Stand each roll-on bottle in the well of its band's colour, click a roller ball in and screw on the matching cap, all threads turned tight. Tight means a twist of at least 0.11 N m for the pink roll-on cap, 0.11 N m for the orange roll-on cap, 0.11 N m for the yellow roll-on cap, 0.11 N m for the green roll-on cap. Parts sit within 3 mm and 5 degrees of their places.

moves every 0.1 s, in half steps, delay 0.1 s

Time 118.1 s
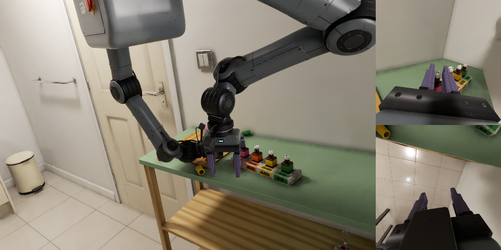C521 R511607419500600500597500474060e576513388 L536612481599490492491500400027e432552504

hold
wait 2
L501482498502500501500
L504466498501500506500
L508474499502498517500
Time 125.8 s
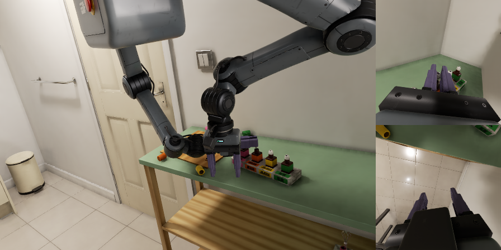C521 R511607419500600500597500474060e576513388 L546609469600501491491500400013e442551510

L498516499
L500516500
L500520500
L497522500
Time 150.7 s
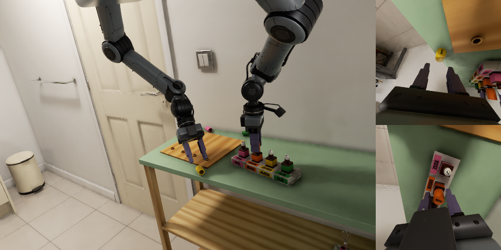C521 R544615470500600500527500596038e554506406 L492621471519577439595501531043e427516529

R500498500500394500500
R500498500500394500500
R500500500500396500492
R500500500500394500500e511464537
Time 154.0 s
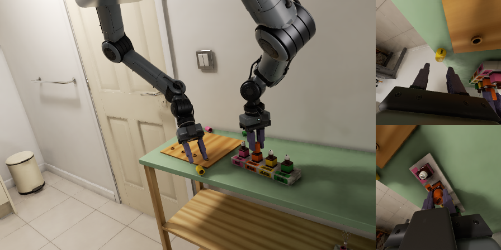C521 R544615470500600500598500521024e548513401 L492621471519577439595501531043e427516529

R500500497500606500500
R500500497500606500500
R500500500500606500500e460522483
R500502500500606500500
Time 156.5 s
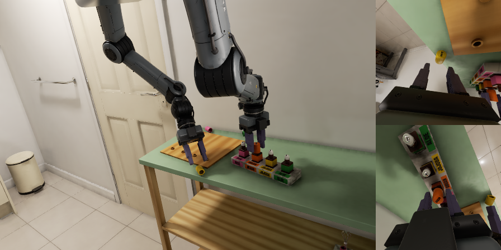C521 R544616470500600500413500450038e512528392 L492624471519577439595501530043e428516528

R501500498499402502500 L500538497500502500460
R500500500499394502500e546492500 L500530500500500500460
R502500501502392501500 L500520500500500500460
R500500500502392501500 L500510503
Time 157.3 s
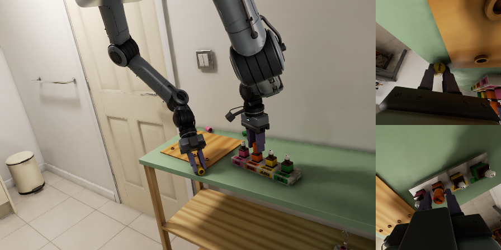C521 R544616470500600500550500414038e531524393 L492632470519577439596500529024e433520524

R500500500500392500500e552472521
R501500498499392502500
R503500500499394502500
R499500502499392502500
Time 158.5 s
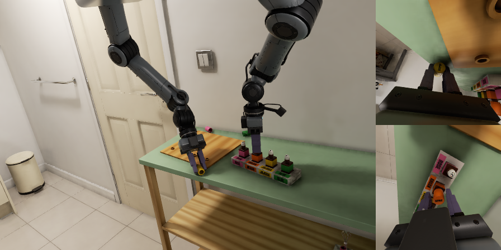C521 R544616469500600500513500599038e555505408 L492632470519577439596500529024e433520524

R499500502499392502492
R500500500499392502500
R500500500500396500500
R500500500500416500500
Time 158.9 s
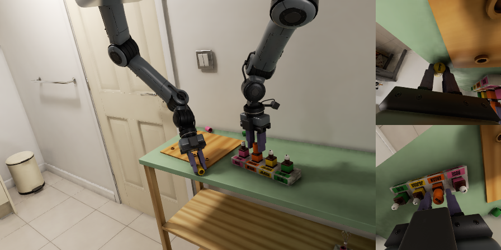C521 R544616470500600500435500576035e558498414 L492632470519577439596500529024e433520524

R500500500500440500500
R500498500500468500500
hold
hold
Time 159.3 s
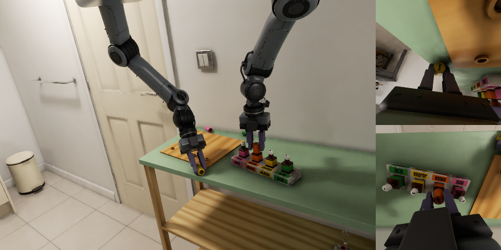C521 R544616470500600500412500547030e559494418 L492632470519577439596500529024e433520524

R500500500500500500485
hold
hold
hold
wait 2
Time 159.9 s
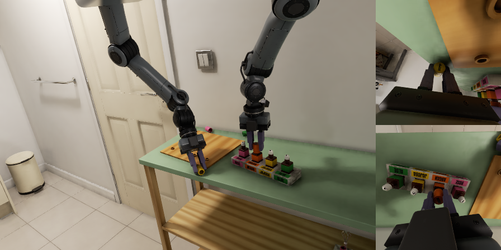C521 R544616469500600500412500547024e559494418 L492632470519577439596500529024e433520524

R500500500500504500500
R500500500500524500500
R500500500500546500500
R500500500500574500500e496518482
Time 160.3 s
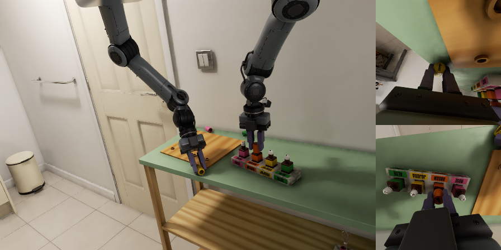C521 R544616470500600500418500558024e559495417 L492632470519577439596500529024e433520524

R500502500500598500500
R500502500500606500500
R501500498500608500500
R501500498500608500500
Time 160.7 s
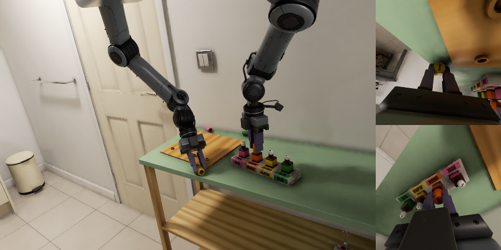C521 R544616470500600500478500597024e557501412 L492632470519577439596500529024e433520524

R498502499500608500500
R498502499500608500500
R498502499500608500500
R501502498500608500500e476524479
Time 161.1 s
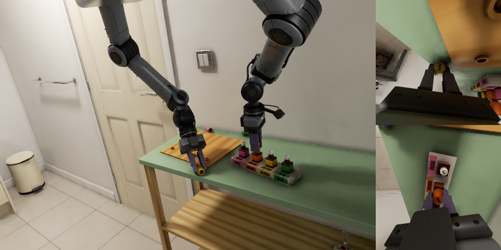C521 R544616470500600500565500576024e552509404 L492632470519577439596500529024e433520524

R501500498500608500500
R498500499500608500500
R498502499500608500500
R500502500500608500500
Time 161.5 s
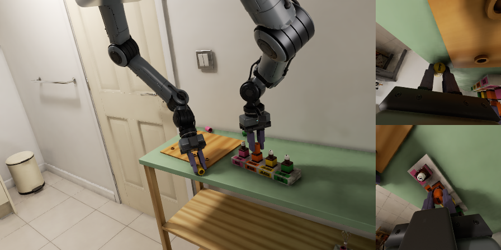C521 R544616470501600500599499513024e547514400 L492632470519577439596500529024e433520524

R500500500499608502500
R498500499500608500500e462526483
R498502499500608500500
R500502500500608500500
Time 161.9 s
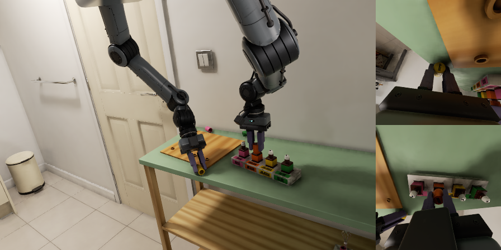C521 R544616470500600500577500436024e539520396 L492632470519577439596500529024e433520524

R498500499500608500500
R498500499500608500500
R500502500500608500500
R499502502500608500500e454512494
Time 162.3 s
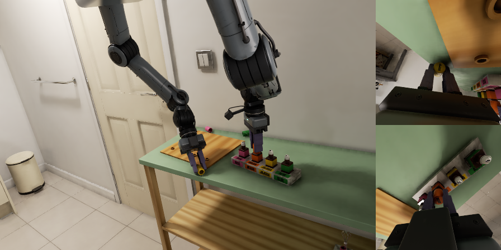C521 R544616470500600500494500400024e524526391 L492632470519577439596500529024e433520524

R500500500500608500500
R498500499500608500500
R498500499500606500500
R498502499498588499500
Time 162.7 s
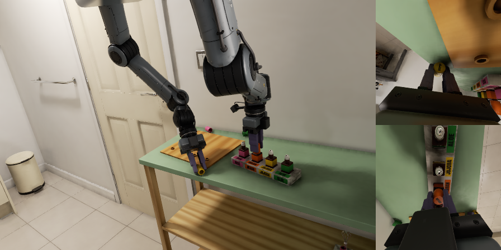C521 R544616470499600501430500429025e517528391 L492632470519577439596500529024e433520524

R497502500498562499513
R498500499498532499500
hold
hold
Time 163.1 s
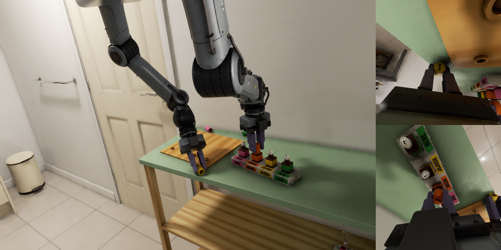C521 R544616470500600500408500460024e511528392 L492632470519577439596500529024e433520524

hold
R500500503500500500500
hold
hold
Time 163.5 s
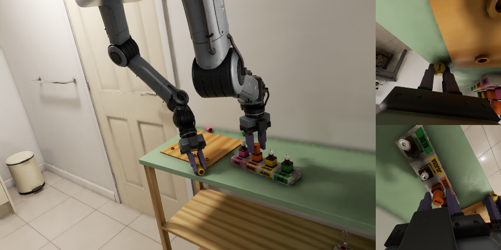C521 R544617469500600500408500461038e511528392 L492632470519577439596500529024e433520524

hold
R499482502500500500504 L500486500
R500464500 L500470500
R501450483500494500500 L499454502
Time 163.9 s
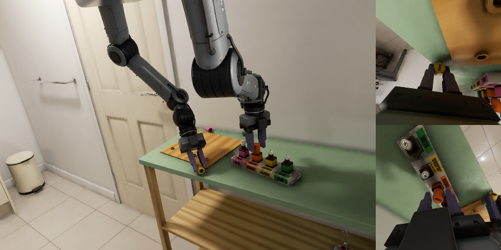C521 R544614469500600500408500461038e511528391 L492629470519577439596500529024e432519524

R499446459500486500500 L500442500
R498466425500476500500 L500446497
R498488399500468500500 L501456498498496503500
R498500386500464500500e471498411 L501476498494478518500
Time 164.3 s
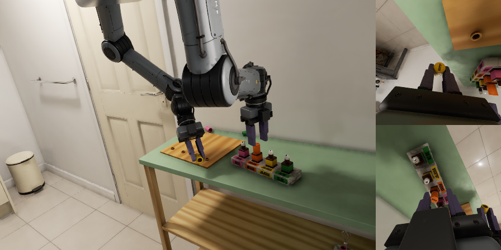C521 R544605458500600500414500449042e506530381 L492618470519577439596500530024e426515529

R498502389500462500500 L500492497489456537500
R501508396498466499500 L500500497485436552500
R498512412499470502500 L500500500482424562500
R500508449499470502500 L499500502479418565500
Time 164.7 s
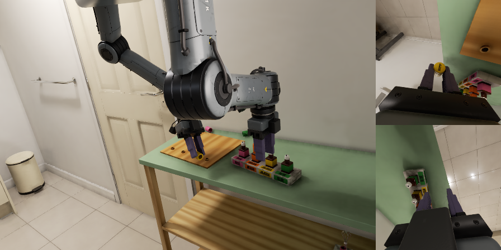C521 R544606434501600500431501428042e500528362 L492616470518577439573531561024e423516528

R500504484500462500500 L500502503481416566500
R500502500500436500500 L500502500481418566500
R500500500500410500500 L501500498479418565500
R503500500500396500500e555498495 L500500500481416566500e491510470
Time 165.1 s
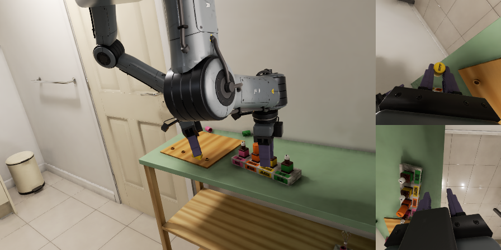C521 R543607430500600500465500406042e500527357 L492616470518577439501562578024e420519521

R502500501500394500500 L500500500481416566500
R502500501500394500500 L502500501479418565500
R498500499499394502500 L500500500479420565500
R500500500499396502500e575486498 L500500500483430558500
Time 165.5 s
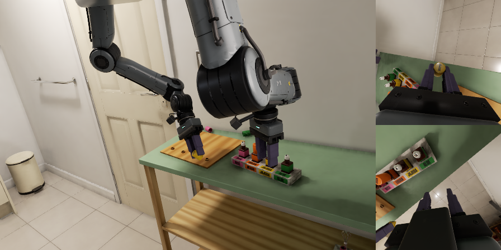C521 R544606430500600500554500416042e517525355 L492616470518577438422549538024e418522511

R500500500500396500500 L504496498487444546500
R501500498500394500500 L518482496492462527500
R500500500499394502500 L536468493494476513500
R500500503499394502500 L560458489494478511500
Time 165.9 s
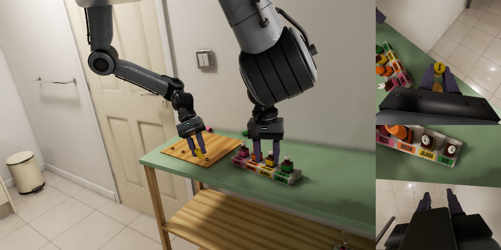C521 R544607430500600500596500471042e530522354 L495613469519577439405531509024e417523507

R502500501500394500500 L579456484491474511500
R501500498500394500500 L588470483490470513500
R498500499500394500500 L589486481489468511500
R500500500500394500500 L590496482489466511500
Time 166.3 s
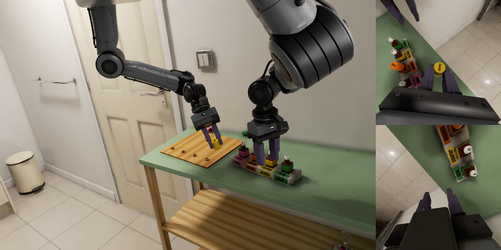C521 R544607430500600500586500550042e542517356 L512606466525574438403522487024e424526503

R500500500499400502500 L590498482489466511500
R502500501499426502500 L592498484487466510500
R500500500502456501500 L590498482485466509500
R498500499500480500500 L589498481485466509500
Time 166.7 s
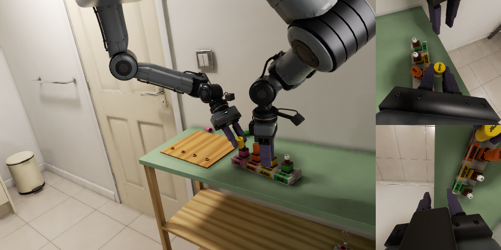C521 R544607430500600500538500592042e551512359 L532605462535571439409511461024e437529496

R498500499500494500500 L590500482485466506500
L584508487486468504500
L570514489489474504500
L539512493493484502500
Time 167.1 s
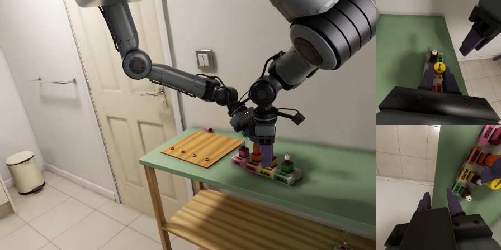C521 R544607430500600500533500594042e552511358 L551607458546566441421501439024e450529489

hold
hold
hold
hold
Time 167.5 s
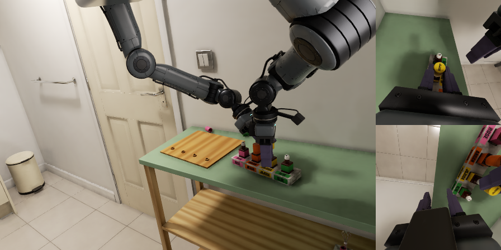C521 R544607430500600500533500594042e552511358 L554608458549565442424499435024e454529487

hold
L500500500
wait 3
L502508501
L502518501498500499500
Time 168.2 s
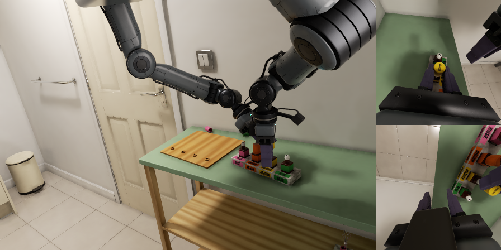C521 R544607430500600500533500594042e552511358 L554608458549565442424499435024e454529487

L502524501
L499526502
L500520500
L500514500
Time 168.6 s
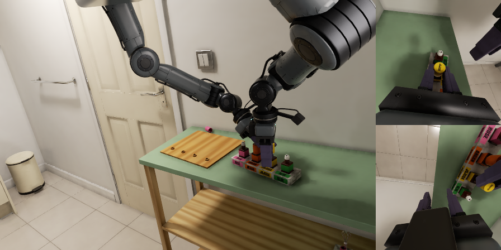C521 R544607430500600500533500594042e552511358 L554613458549564441424499436024e458528488

L500508500
hold
hold
hold
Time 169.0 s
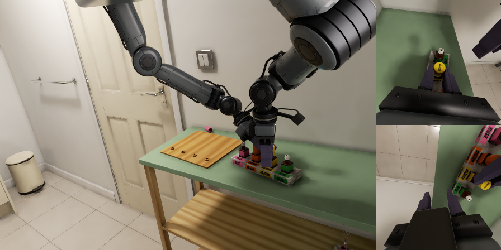C521 R544607430500600500533500594042e552511358 L554614458549564441424499435024e459528489

L500500500498500499512
hold
hold
hold
hold
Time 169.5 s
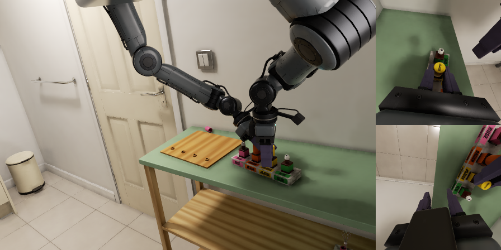C521 R544607430500600500533500594042e552511358 L555614458550564441424499435027e459528489

hold
hold
hold
L500482500
L494464501502498501500
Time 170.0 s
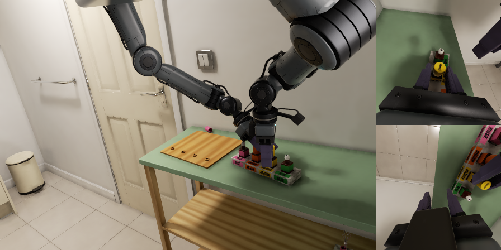C521 R544607430500600500533500594042e552511358 L554614458549564441424499436036e459528489

L473454505503492502500
R500498503500498500500 L448454507506482505500
R505496522500490500500 L420474514508474509500e378500435
R515492542500478500500 L401494519510468510500
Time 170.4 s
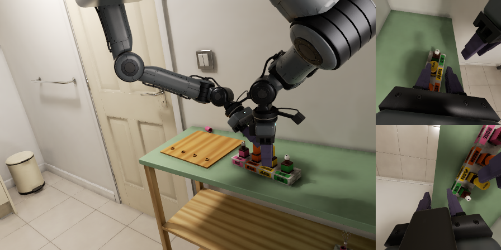C521 R544606431500600500532500595042e552511359 L547604459553567448430500429036e444530483

R521494557500470500500 L393502523510464510500
R523498561500468500500 L390504523509464512500
R522500563500466500500 L390504520507464513500
R523500564500466500500 L391504518509464515500
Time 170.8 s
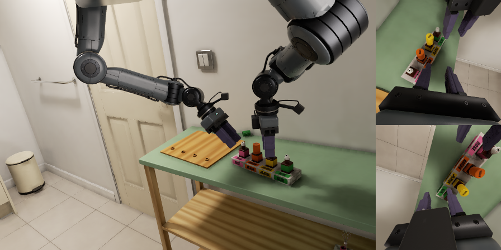C521 R548606443500600500510500600042e555511370 L523605464557575467451499413036e417525469

R523502561500468500500 L391504518509464515500
R521508555500472500500 L391504518506466515500e426440452
R516524541501478498500 L394502518504466514500e437440458
R510536526501486498500 L401502519504468514500
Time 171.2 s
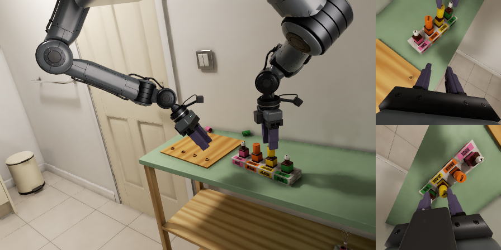C521 R554608457500600500485500599042e557510387 L496605469554583488479500402036e395509454

R503536510500494500500 L424502512501476511500
R502528504 L455502508501484506500
R502516501 L481502505
hold
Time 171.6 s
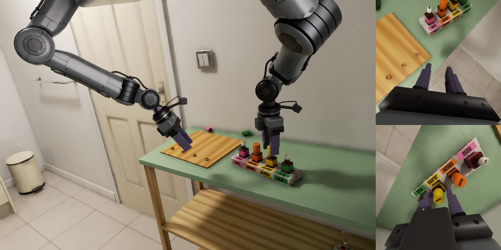C521 R554614458500600500482500598042e555510391 L485605471550586496492500400036e390503449

L500500500
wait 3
R500500500500500500496
R503500500
R503500500500492500500
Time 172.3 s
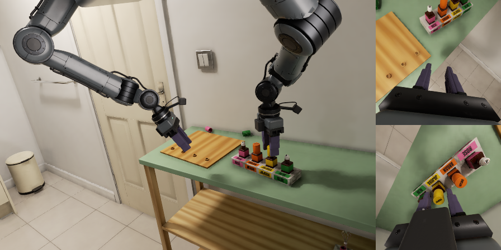C521 R554614458500600500482500598042e555510391 L484605471550586496492500400036e390502449

R500500500500480500500
R500500500500456500500
R499500502500426500500
R502500501500406500492
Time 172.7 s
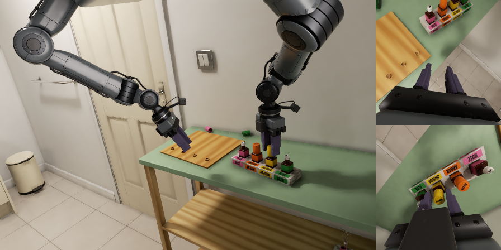C521 R554615458500600500458500591038e557509391 L484605471550586496492500400036e390502449

R500500500500398500500
R501498498500414500500
R500498500500444500500
R500500500500472500500
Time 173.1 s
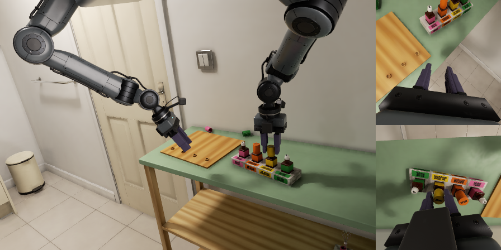C521 R554614458500600500410500544030e562503396 L484605471551586496492500400036e390502449

R497500500500490500500
hold
R500500500
R502500501500500500485
hold
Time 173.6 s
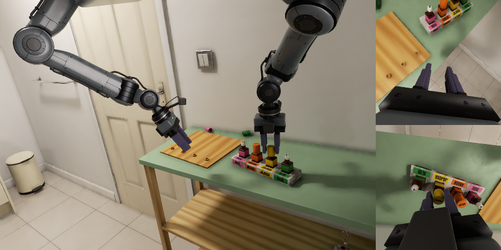C521 R554614458500600500407500537030e563502397 L484605471550586496492500400036e390502449

R500500500
hold
hold
hold
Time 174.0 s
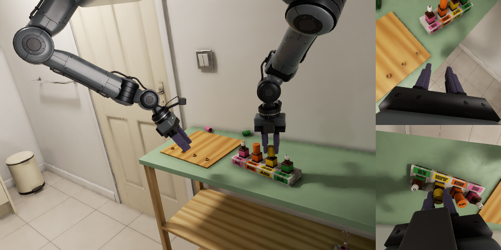C521 R554614458500600500407500537024e563502397 L484605471550586496492500400036e390502449

R500500500500508500500
R500500500500520500500
R500500500500546500500
R500500500500580500500
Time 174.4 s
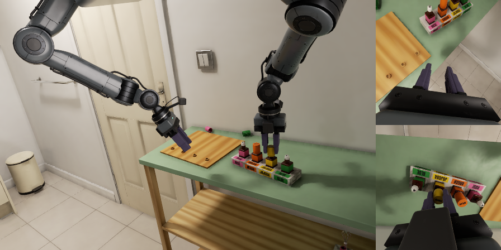C521 R554614458500600500410500543024e562503396 L484605471550586496492500400036e390502449

R500500500500600500500
R500502500500604500500
R500502500500606500500
R500500500500606500500
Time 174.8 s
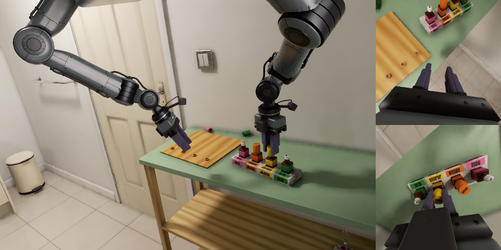C521 R554614458500600500468500595024e556510391 L484605471550586496492500400036e390502449

R500500500500606500500
R500502500500606500500
R500502500501606498500
R500500500501606498500
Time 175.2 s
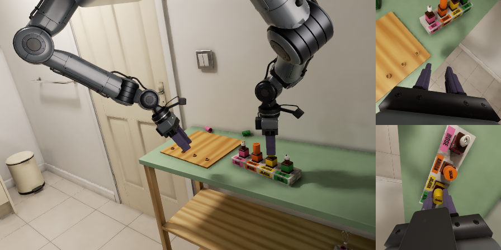C521 R554615458500600500547500588024e548516387 L484605471550586496491500400036e390502449

R500500500500606500500
R500502500500606500500
R500502500500606500500
R500500500500606500500
